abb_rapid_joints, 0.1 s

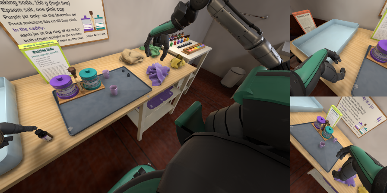R joints 116 103 -83 122 96 -77 6, 398 -390 293, 0 0 -100, 97 26 0, 48, tips 15 15 124, 24 78 126, 6 78 125, -10 40 66, -22 39 59. L joints 32 32 -35 130 7 -103 104, 486 129 131, 35 -38 -86, -62 -78 8, 38, tips 15 -21 124, 23 -73 125, 6 -74 125, -10 -40 66, -22 -39 59. Torso joints 243. Base. Head -42 42. Camera 115 -55 495, 46 -50 -73, -66 -74 8
T_ROB_R: MoveAbsJ [116.0,102.6,-83.3,121.9,96.4,-76.6,5.6], vmax, fine, tool0;
T_ROB_R: g_MoveTo 48.1;
T_ROB_R: Set_thumb [14.7,14.8,124.0];
T_ROB_R: Set_index [23.6,78.2,125.7];
T_ROB_R: Set_middle [5.9,77.8,124.7];
T_ROB_R: Set_ring [-10.0,40.4,65.7];
T_ROB_R: Set_little [-21.5,39.0,59.4];
T_ROB_L: MoveAbsJ [31.6,32.0,-35.5,130.3,7.1,-103.4,104.3], vmax, fine, tool0;
T_ROB_L: g_MoveTo 37.6;
T_ROB_L: Set_thumb [14.7,-20.7,124.3];
T_ROB_L: Set_index [23.3,-72.6,125.3];
T_ROB_L: Set_middle [6.1,-74.0,125.2];
T_ROB_L: Set_ring [-9.8,-39.9,65.7];
T_ROB_L: Set_little [-21.8,-38.8,59.1];
Set_torso [243.4];
Set_base [0.0,0.0,0.0];
Set_head [-42.0,42.1];

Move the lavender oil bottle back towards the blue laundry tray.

T_ROB_R: MoveAbsJ [116.0,102.6,-83.2,122.0,96.4,-76.8,5.7], vmax, fine, tool0;
T_ROB_R: g_MoveTo 48.0;
T_ROB_R: Set_thumb [14.8,14.9,124.0];
T_ROB_R: Set_little [-21.6,39.0,60.0];
T_ROB_L: MoveAbsJ [49.4,32.3,-47.7,121.9,18.9,-113.9,107.6], vmax, fine, tool0;
T_ROB_L: g_MoveTo 33.9;
T_ROB_L: Set_thumb [14.7,-22.1,124.3];
T_ROB_L: Set_index [23.3,-71.4,125.3];
T_ROB_L: Set_middle [6.1,-71.2,125.2];
T_ROB_L: Set_ring [-9.9,-39.9,65.7];
T_ROB_L: Set_little [-21.4,-39.0,59.0];
Set_base [-0.1,-0.1,0.0];
